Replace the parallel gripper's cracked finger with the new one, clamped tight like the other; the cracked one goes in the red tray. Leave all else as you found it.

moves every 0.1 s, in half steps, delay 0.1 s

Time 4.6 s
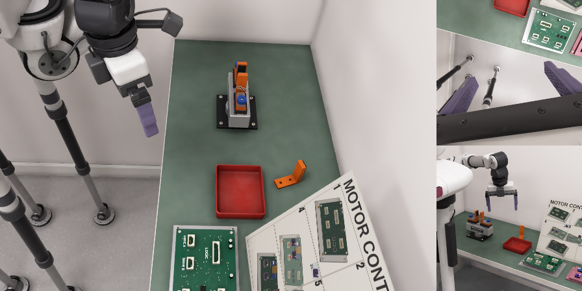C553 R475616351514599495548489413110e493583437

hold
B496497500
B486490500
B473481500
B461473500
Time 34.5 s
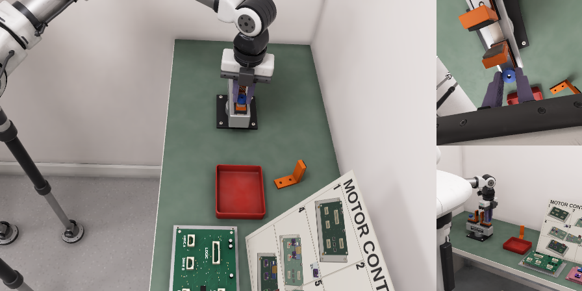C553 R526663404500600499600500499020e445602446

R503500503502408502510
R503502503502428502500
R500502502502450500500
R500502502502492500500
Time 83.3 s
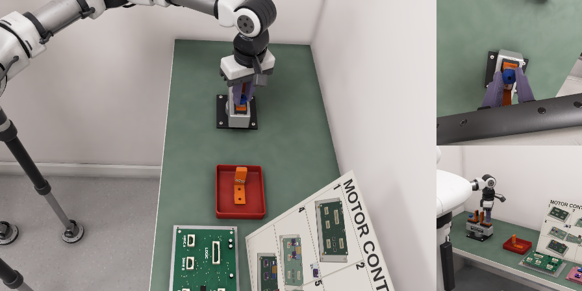C553 R526663405501600500406501466020e447617448

R499500504500620502500
R499502504500620502500
R499502504500620502500
R499502506500620502500
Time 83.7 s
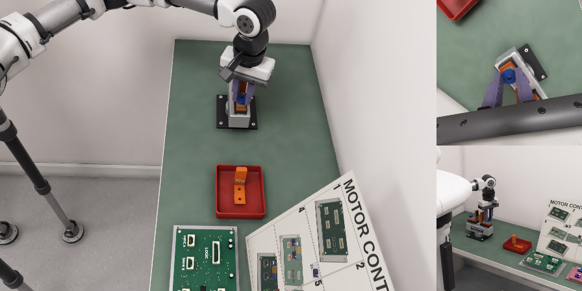C553 R526663405501600500407501537020e447618448

R501502504500620502500
R501502504500618500500e502512500
R501502504500606500500
R501502504500592500510
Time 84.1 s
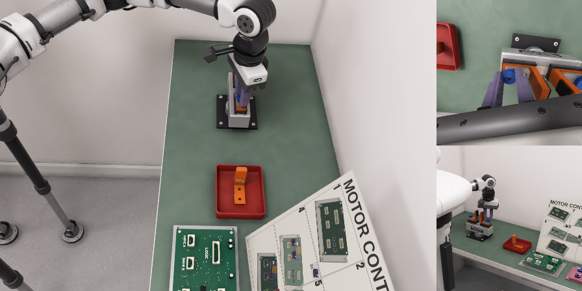C553 R525663405500600500465500594020e447619448

R501502504500572500500
R501502504500548500500
R502502502500506500500
R502500498500464500500
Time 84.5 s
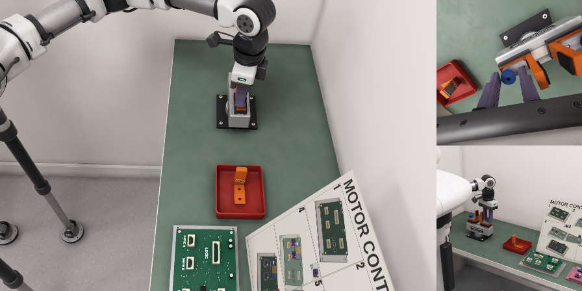C553 R525663405500600500526500597030e447620449

R500498498500422500500
R500498500500396500500
R500500500502382500500
R500500500502380500500e500502500
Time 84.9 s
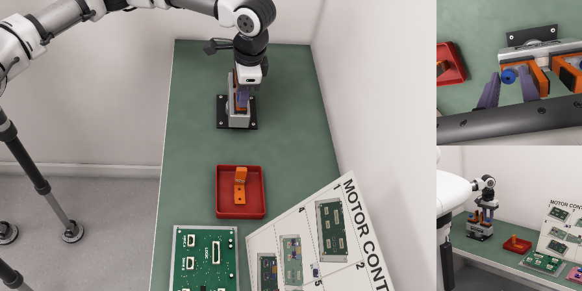C553 R526663405500600500482500598030e447620449

R500500498500380500500
R500500500500380500500
R500500500500380500500
R500500500500380500500
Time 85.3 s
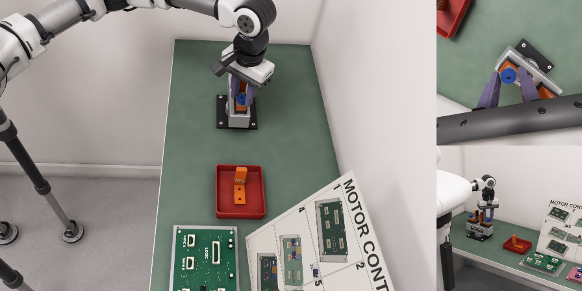C553 R526663405500600500415500553030e447619448

R500500500500380500500
R500500500502380500500
R500500500502380500500
R500500500500380500500
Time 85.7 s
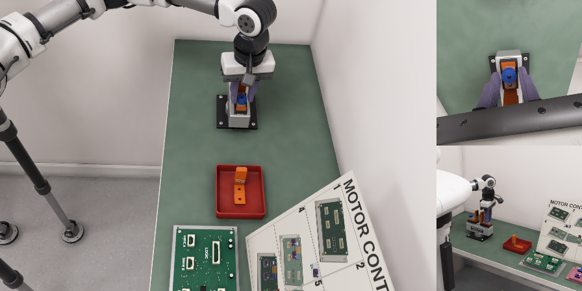C553 R526663405500600500401500483030e447617448

R500500500500380498500e497500503
R500500500502380500500
R500500500502380500500
R500498500500380500500
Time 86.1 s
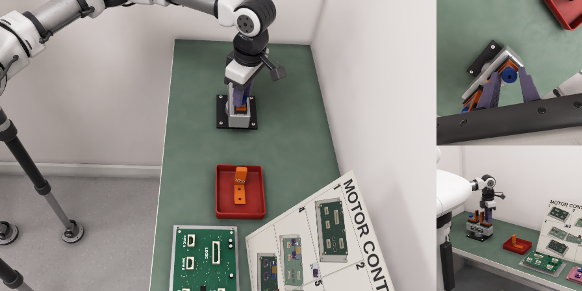C553 R525663405500600500455500411030e447617448

R500500500500380500500
R500500500500380500500
R500500500502380500500e498496500
R500500500502380500500
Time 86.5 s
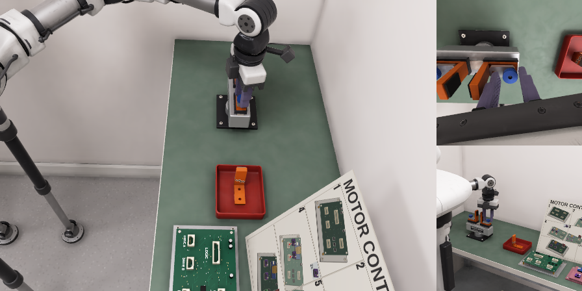C553 R526663405500600500526500403030e447614448

R500500500502380500500
R500500500500380500500
R500500500500380500500
R500500500500382500500
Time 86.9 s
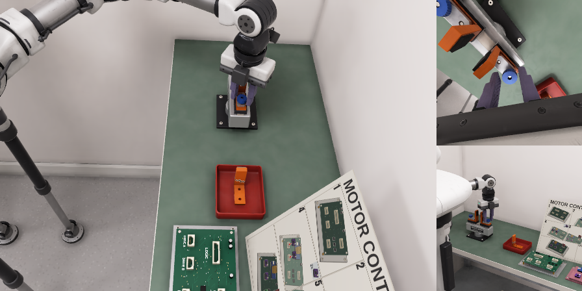C553 R526663405500600500589500454030e446613448

R500498500502392500500
R498500500502408500484
R500500500500430500500e500500500
R500500500500448500500
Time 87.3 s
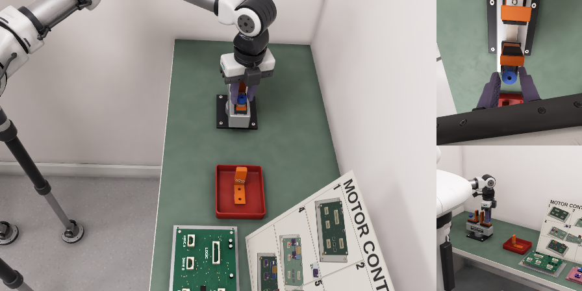C553 R525663405500600500593500537030e446610448

R500500500500472500500
hold
hold
R500500500500500500500
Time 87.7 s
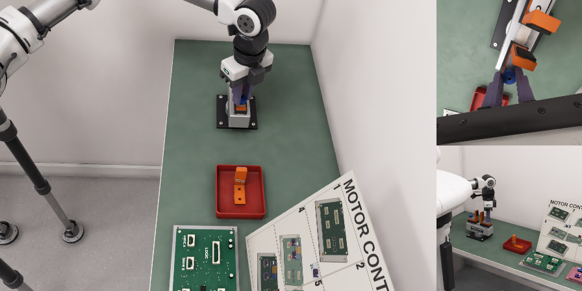C553 R525663405500600500582500557021e446610448

R500500500500500500490
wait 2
R500500500500522500500
R500500500500548500500
R500500500500580500500
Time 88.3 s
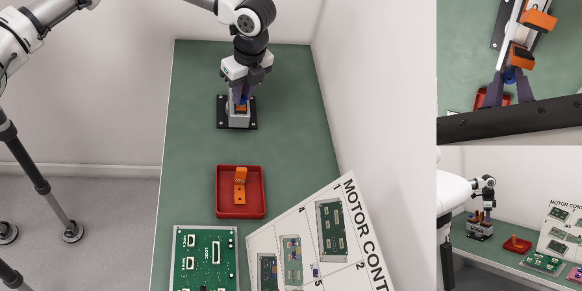C553 R525663405500600500587500550020e446610448

R500500500500604500500
R500500500498618500500
R500500500498620500500
R498500500498620500500
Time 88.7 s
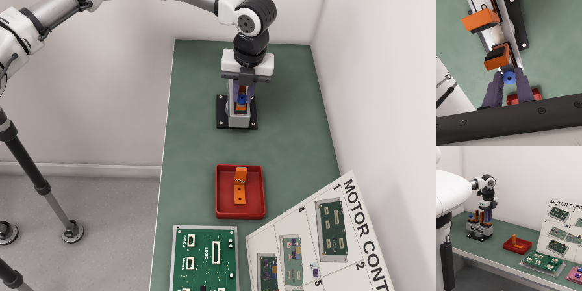C553 R526663405500600500598500481020e446612448

R498500500500620500500
R498500500500620500500
R498500500498620502500
R496500501498620502500
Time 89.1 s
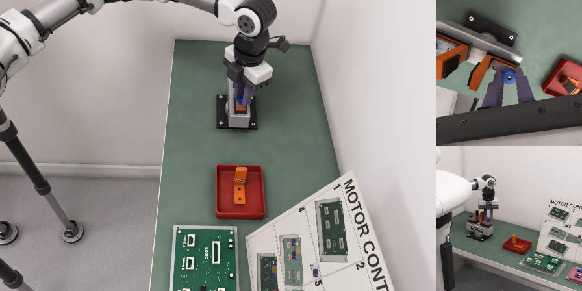C553 R526663405501600500552500415020e446614448

R496500501500620502500
R496500501500620500500e500516502
R497500503498620502500
R497500503500620502500
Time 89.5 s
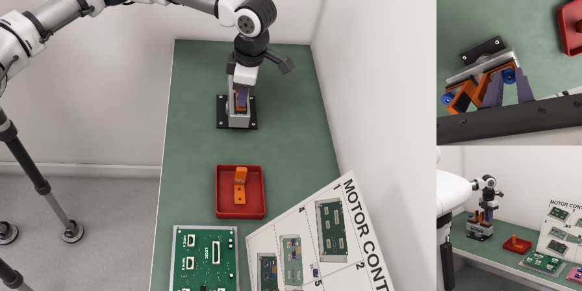C553 R526663405501600500472500404020e447616448

R497500503500620502500
R497500505500620502500
R497500505500620502500
R497500505500620502500
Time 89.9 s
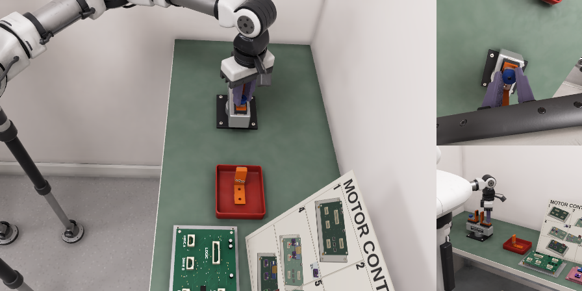C553 R526663404501600500410501456020e447617448

R497500505500620502500
R499500506500620502500
R499500506500620502500
R499500506500620502500
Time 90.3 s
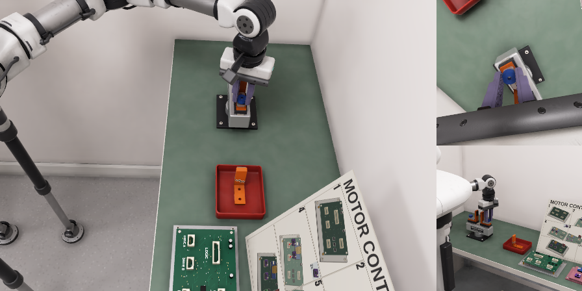C553 R526663404501600500407501537020e447618448

R501500506500618502500
R501500506500618500500
R501500504500618500500
R501500504500608500500
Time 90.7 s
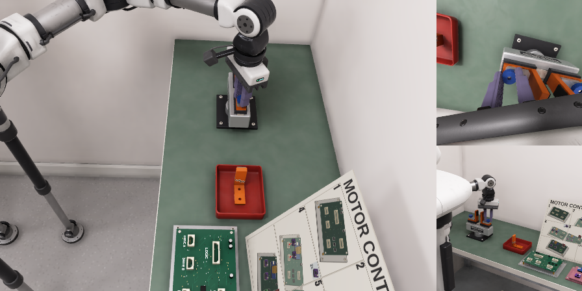C553 R525663405500600500465500593020e447619448

R503500503500592500510
R503500503500570500500
R503500503500548500500
R502500502500506500500e500506500
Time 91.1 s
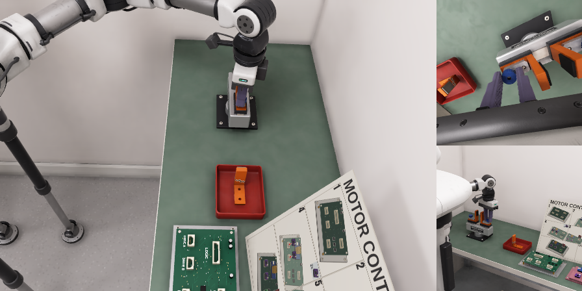C553 R525663405500600500523500597030e447619448

R500500500500464500500e502510500
R500500498500422500500
R500500500500396500500
R500502500500382500500
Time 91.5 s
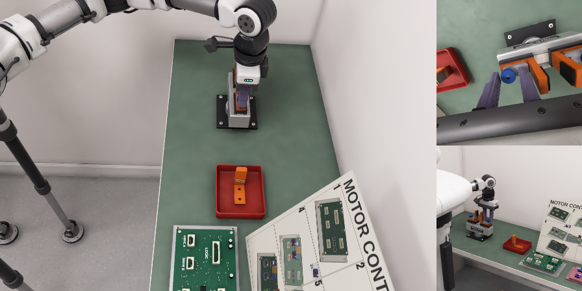C553 R526663405500600500501500600030e448621448

R500500500502380500500
R500498500502380500500
R500498500500380500500
R500500500500380500500
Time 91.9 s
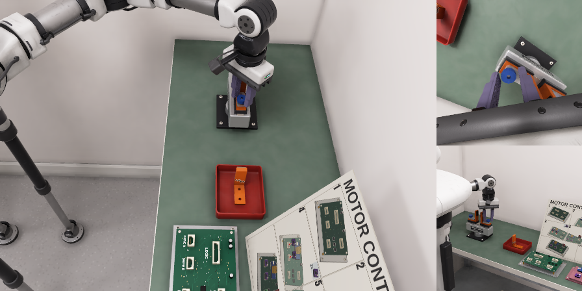C553 R526663405500600500421500561030e447619448

R500502500500380500500
R500500500502380500500e500502500
R498500500502380500500
R500500500500380500500
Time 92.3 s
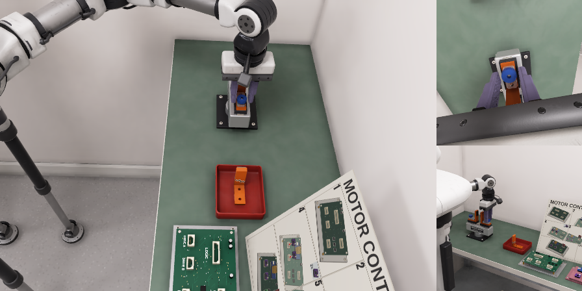C553 R526663405500600500401500483030e447618448

R500500500500380498500
R500500500502380500500
R500500500502380500500
R500500500500380500500
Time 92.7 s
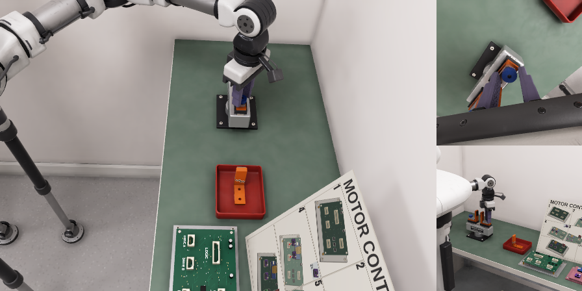C553 R525663405500600500438500422030e447617449

R500500500500380498500
R500500500500380500500
R500500500502380500500e498496500
R500500500502380500500
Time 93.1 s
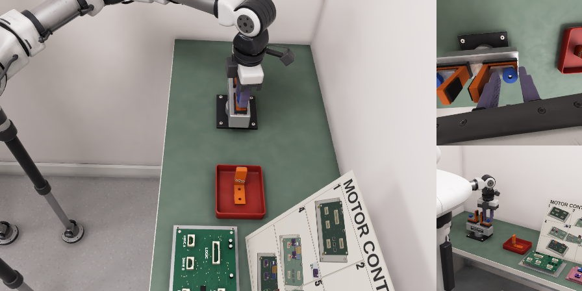C553 R525663405500600500516500401030e446615449

R500500500500380500500
R500498500500380500500
R500500500500380500500
R500500500502380500500
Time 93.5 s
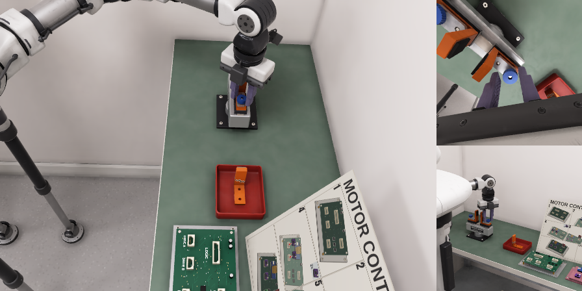C553 R526663405500600500589500454030e446614448

R500500500502382500500
R500498500500394500500e502492498
R500500500500408500484
R500502502500428500500
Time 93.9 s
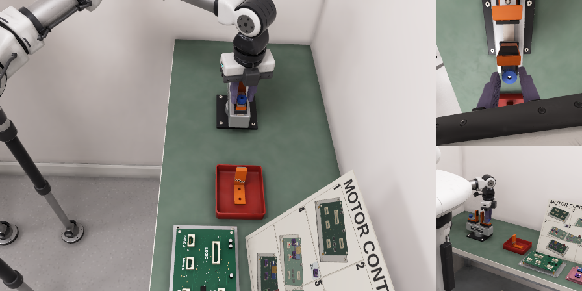C553 R526663405500600500596500529030e446611448

R500500500500448500500
R500500500500472500500
hold
hold
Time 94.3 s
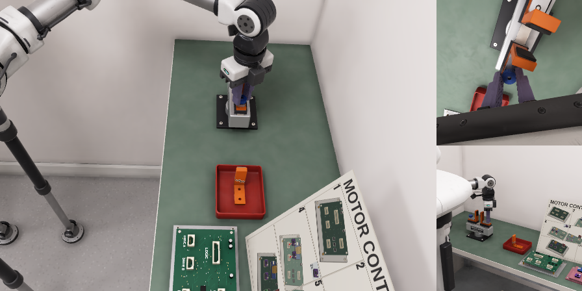C553 R525663405500600500582500558021e446610448

hold
hold
R500500500500500500490
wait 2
R500500502500522500500
R500500502500548500500
R500500500500582500500
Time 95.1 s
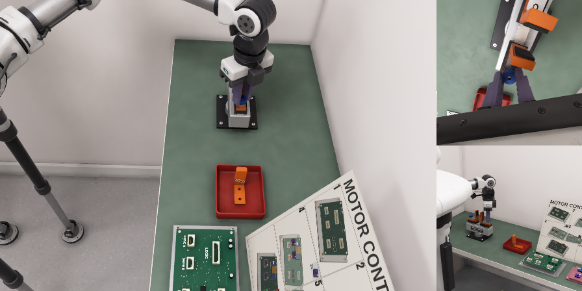C553 R525663405500600500587500550020e446610448

R500500500500604500500
R500500500500616500500
R500500500498620500500
R498500500498620500500e504520501
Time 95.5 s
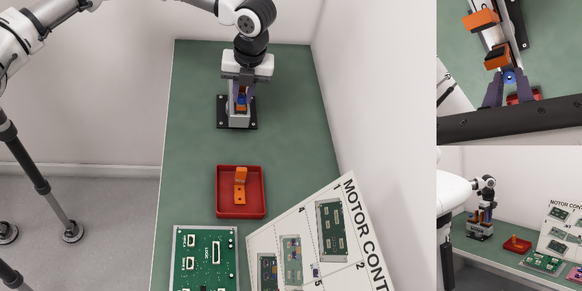C553 R526663405500600500600500492020e446612448

R498500500498620500500
R498500500500620500500
R498500500498620500500
R496500501498620502500
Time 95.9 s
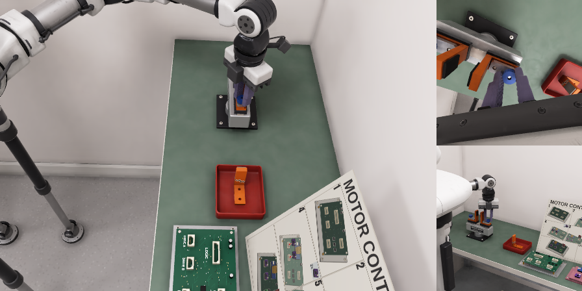C553 R526663405501600500552500415020e447615448

R496500501500620502500
R497500503500622502500
R497500503500622502500
R497500503500620502500
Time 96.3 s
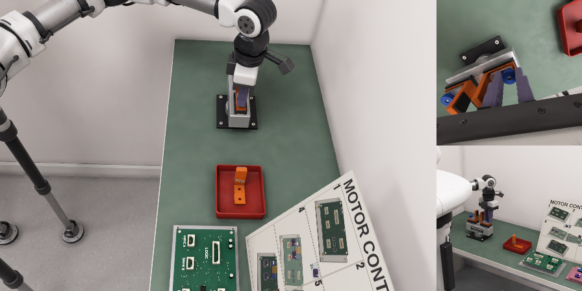C553 R526663405501600500472500404020e447616448

R497500503500620502500
R497500505500620502500
R497500505500620502500
R497500505500620502500
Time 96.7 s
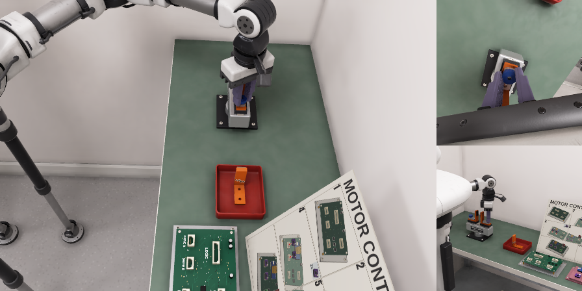C553 R526663405501600500415501447020e447617448

R499500504500620502500e502512500
R499500504500618502500
R499500506500618502500
R499500506500620502500
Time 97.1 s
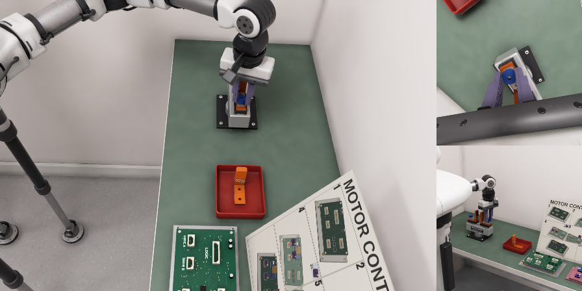C553 R526663405501600500407501537020e447619448

R501500506500620502500
R501500506500620500500
R501500504500618500500
R501500504500606500500
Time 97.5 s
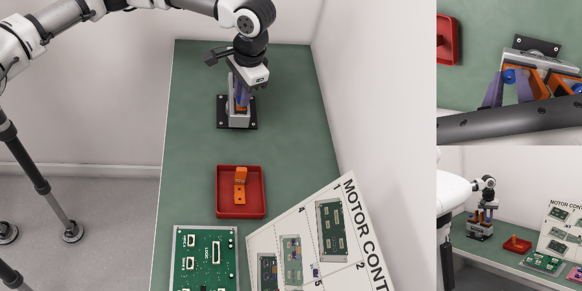C553 R525664405500600500455500589020e447620448

R503500503500592500510
R503500503500572500500
R503500503500548500500
R502500502500506500500
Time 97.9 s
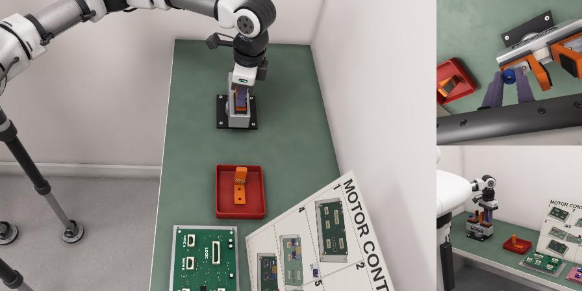C553 R525664405500600500523500597020e447620448

R502500502500464500500
R502500502500422500500e500504500
R502500502500394498500
R503500503502380498500
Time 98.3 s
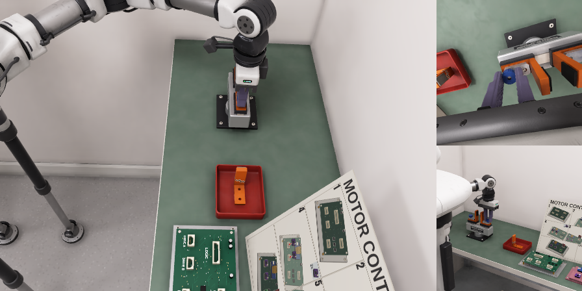C553 R525664405500600500494500600020e447620448

R501500504502376500500
R500500500500378500500
R500500498500380500500
R500500500500380500500
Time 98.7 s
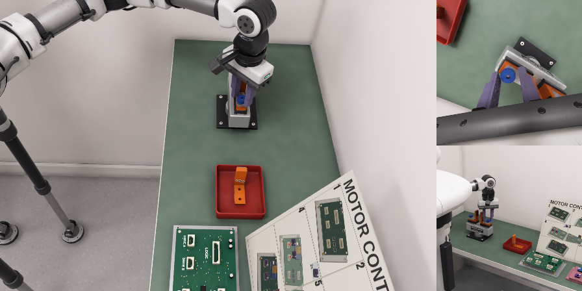C553 R526663405500600500428500569030e447619448

R500500500500380500500e500500500
R500500500500380500500
R500500500502380500500
R500500500502380500500
